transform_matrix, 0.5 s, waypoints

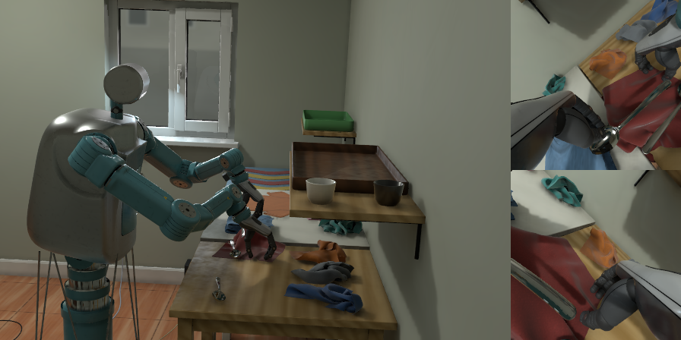R 564 31 15, 0 1 -100, 100 -1 0, 35, tips 15 20 124, 21 70 125, 4 70 125. L 516 222 78, -17 -6 -98, -99 2 17, 0, tips 15 -42 124, 21 -53 125, 4 -53 124. Base. Camera 613 -1930 710, -4 98 -21, 100 4 4
right matrix: 0.013 1.000 0.002 0.564 1.000 -0.013 0.009 0.031 0.009 0.002 -1.000 0.015; gripper: 0.035; thumb: 0.015 0.020 0.124; index: 0.021 0.070 0.125; middle: 0.004 0.070 0.125
left matrix: -0.010 -0.985 -0.170 0.516 -0.998 0.020 -0.058 0.222 0.060 0.169 -0.984 0.078; gripper: 0.000; thumb: 0.015 -0.042 0.124; index: 0.021 -0.053 0.125; middle: 0.004 -0.053 0.124
base: 0.000 0.000 0.000

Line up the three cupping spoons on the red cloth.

right matrix: 0.014 1.000 0.005 0.564 1.000 -0.014 0.006 0.031 0.006 0.005 -1.000 0.011; gripper: 0.020; thumb: 0.015 0.028 0.125; index: 0.021 0.063 0.125; middle: 0.004 0.061 0.125
left matrix: 0.000 -0.985 -0.170 0.516 -0.998 0.010 -0.060 0.221 0.061 0.170 -0.984 0.078; thumb: 0.018 -0.056 0.119; index: 0.020 -0.041 0.120; middle: 0.005 -0.050 0.123
